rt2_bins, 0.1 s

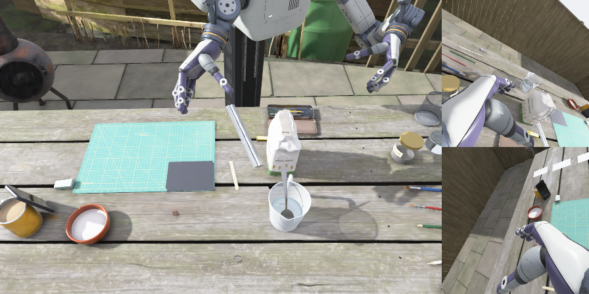R 442 -462 1098, 88 -18 -44, -33 -90 -30, 96, tips 15 -12 123, 21 106 124, 4 106 125, -13 107 122, -28 104 102. L 475 26 1002, -25 -88 -40, -97 22 13, 96, tips 15 12 123, 21 -106 124, 4 -106 125, -13 -107 122, -28 -104 102. Camera 931 -674 1577, -56 28 -78, 49 87 -3

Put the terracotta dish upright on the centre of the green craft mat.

0 128 118 130 130 126 122 13 128 136 129 128 120 129 128 119 128 128 119 128 128 122 131 128 128 128 128 128 128 0 128 128 128 128 128 128 128 128 128 128 128 128 128 128 128
